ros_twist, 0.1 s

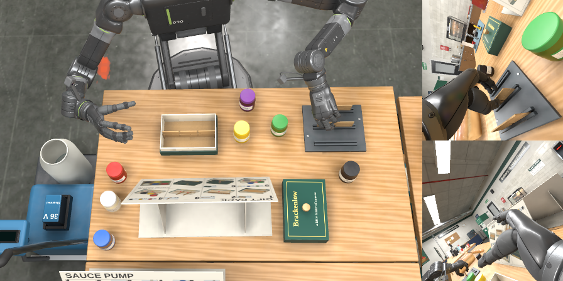R 481 -223 250, 10 99 4, 91 -11 41, 96, tips 15 -12 123, 21 106 124, 4 106 125, -13 107 122, -28 104 102. L 520 389 72, 14 46 -88, -98 19 -5, 19, tips 15 -31 124, 23 -65 125, 6 -65 125, -10 -40 66, -22 -39 59. Base. Camera 1119 -21 1530, -38 1 -93, 16 99 -5

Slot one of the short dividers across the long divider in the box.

right_twist: {linear: {x: 0.000, y: 0.000, z: 0.000}, angular: {x: 0.00, y: 0.00, z: 0.00}}
right_gripper: {position: 0.096}
right_thumb: {thumb_x: 0.000, thumb_y: 0.000, thumb_z: 0.000}
right_index: {index_x: 0.000, index_y: 0.000, index_z: 0.000}
right_middle: {middle_x: 0.000, middle_y: 0.000, middle_z: 0.000}
right_ring: {ring_x: 0.000, ring_y: 0.000, ring_z: 0.000}
right_little: {little_x: 0.000, little_y: 0.000, little_z: 0.000}
left_twist: {linear: {x: -0.005, y: 0.008, z: -0.049}, angular: {x: 0.00, y: 0.00, z: 0.00}}
left_gripper: {position: 0.011}
left_thumb: {thumb_x: 0.010, thumb_y: -0.053, thumb_z: -0.013}
left_index: {index_x: 0.000, index_y: 0.025, index_z: 0.000}
left_middle: {middle_x: 0.000, middle_y: 0.018, middle_z: -0.010}
left_ring: {ring_x: 0.000, ring_y: 0.000, ring_z: 0.000}
left_little: {little_x: 0.007, little_y: -0.009, little_z: -0.011}
cmd_vel: {linear: {x: 0.000, y: 0.000}, angular: {z: 0.00}}
